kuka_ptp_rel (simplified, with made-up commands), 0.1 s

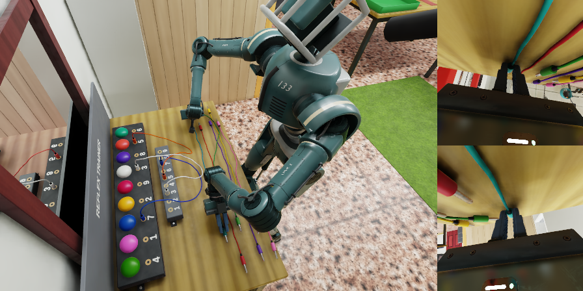R joints 72 48 -117 106 -131 99 -16, 356 -372 18, -2 -70 -71, 100 -3 0, 11. L joints 74 30 -119 101 -122 103 -8, 370 273 16, 2 71 -71, -100 2 0, 12. Torso joints 441. Base. Camera 511 611 930, -20 -61 -76, -96 29 2

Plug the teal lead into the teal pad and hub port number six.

R: PTP_REL {A1 0.43, A2 0.35, A3 0.12, A4 0.65, A5 0.20, A6 0.43, A7 -0.10}
R: GRIP(0.3)
L: PTP_REL {A1 0.54, A2 0.32, A3 0.19, A4 0.80, A5 0.34, A6 0.50, A7 0.05}
L: GRIP(0.0)
